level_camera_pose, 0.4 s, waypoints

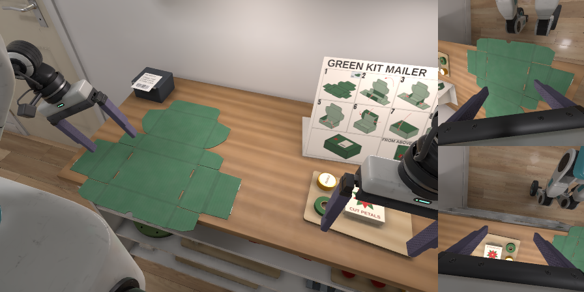R 252 431 183, 0 100 0, -95 0 31, 128. L -291 510 480, 42 91 0, -91 42 0, 128. Base. Camera 647, 0 75 67, 100 0 0
R563608296500600500405500531128 L427628370542591500409542500128 B500500500

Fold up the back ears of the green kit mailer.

L410625388516595527405508529128
